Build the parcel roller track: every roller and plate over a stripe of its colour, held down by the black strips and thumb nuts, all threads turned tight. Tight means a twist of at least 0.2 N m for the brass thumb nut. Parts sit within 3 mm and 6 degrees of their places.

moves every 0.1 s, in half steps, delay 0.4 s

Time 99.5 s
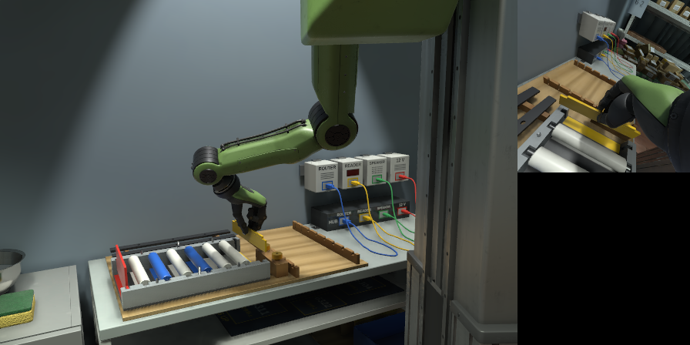C509 R489574513499598521589492545000t515540624i524555625m507555625r490544555e536507483

hold
hold
hold
hold
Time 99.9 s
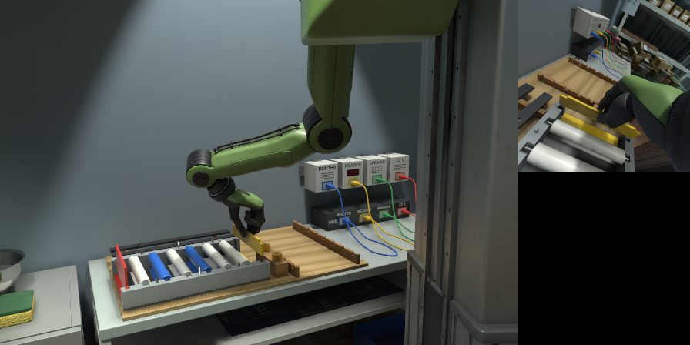C509 R489575511501598520591491541000t515540624i524555625m507555625r490544555e534508481

R500502500
R500506500499500502500
R501512498
R501516498499500502500
R501516498499500504500
R501516498
R500512500499500502500
R500506500
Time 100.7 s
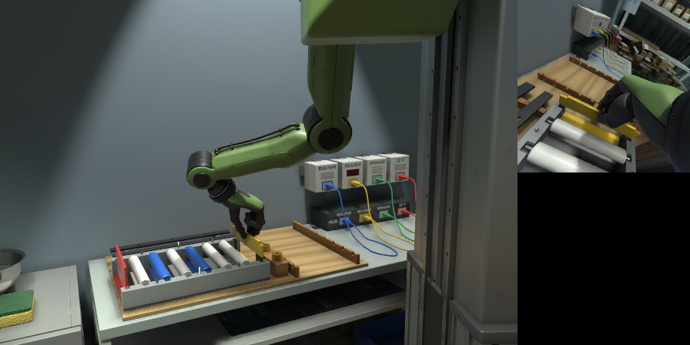C509 R489576511500598519591491541000t515540624i524555625m507555625r490544555e534509481

R500502500
hold
hold
hold
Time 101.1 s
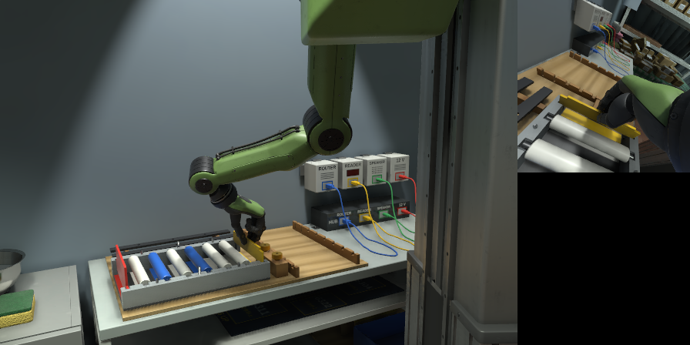C509 R489579511499598518591494541000t515540624i524555625m507555625r490544555e534509480

hold
R500504500499500502500
R500508500t502513496i498492497m499494497
R501514498499502504500
R501518498501502504500
R501516498499500504500
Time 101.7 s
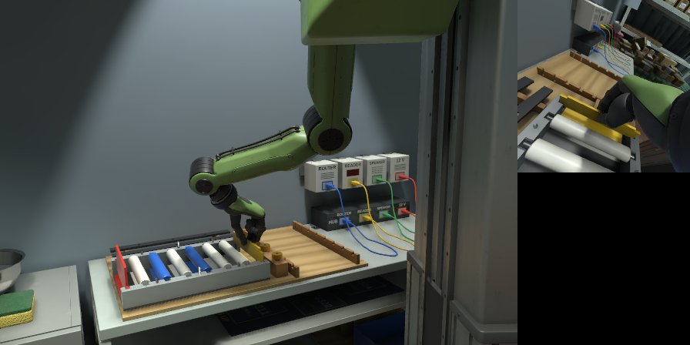C509 R489580511498598518591494541000t515540624i524555625m507555625r490544555e534509480

R501510498
R500506500499500502500
hold
hold
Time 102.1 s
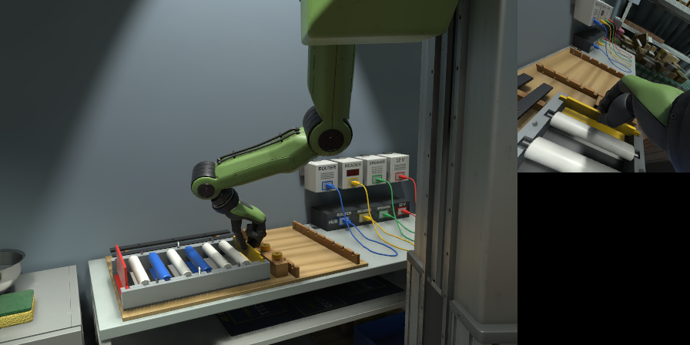C509 R489583511496598518591496541000t515539625i523555625m506555625r490544555e534509479

hold
R501502498t501507498i499496499m500497499
Rt500501500i500499500m500499500
R498502499t500499500i500502500m500502500
Rt500498500i500503500m500503500
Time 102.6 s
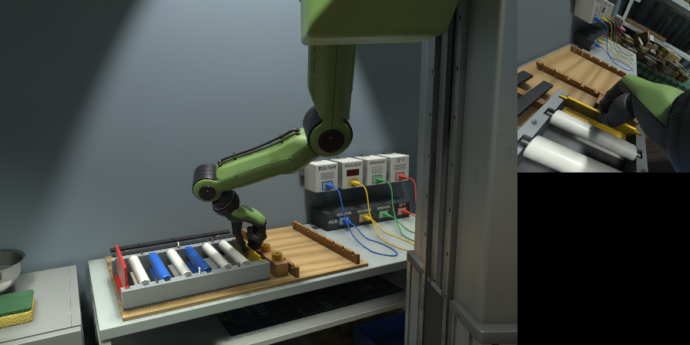C509 R489584511495598518591497541000t515539625i523555625m506555625r490544555e534510479

R500500500t500497500i500504500m500504500
Rt500494500i500505500m500505500r500499503
R500494500m500503500r500497506
R500486500501500498500t500497499m500502500r500497506
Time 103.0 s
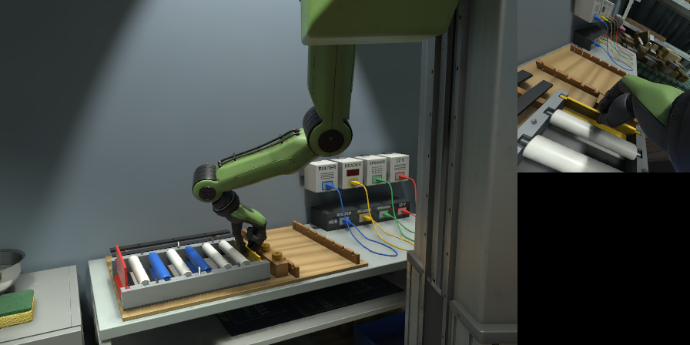C509 R489585511495598518591497541004t515538625i523556626m506556625r490544555e533510479

R498470499501498496500r500498506
R496458501502496494500r500500505
R487460506499490496500r500500504
R477468511495482496500
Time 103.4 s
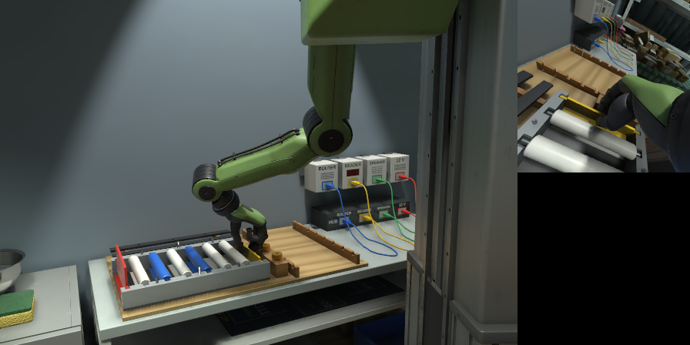C509 R489584511495598518591497541014t515532625i523561626m506561625r490541559e533510479

R467482516492474499500
R460494522489468500500
R458500523489464500500
R456502523489462500500
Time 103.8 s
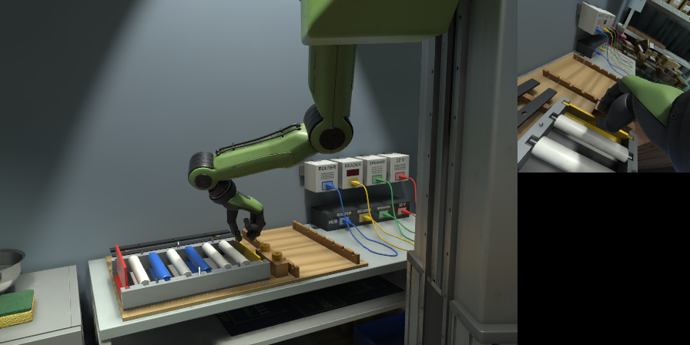C509 R487576512497598518588494546014t515532624i523562626m506561625r490540565e534508481

R456502523489462500500
R456502523491462501500
R457502521493462502500
R457502521493462502500
